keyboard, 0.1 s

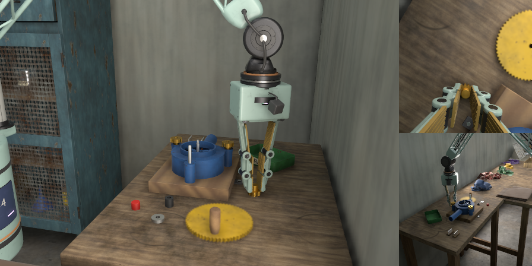R 137 370 797, 0 100 0, -98 0 -20, 19. Base. Camera 407, 0 30 95, 100 -1 0

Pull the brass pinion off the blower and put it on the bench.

> z16
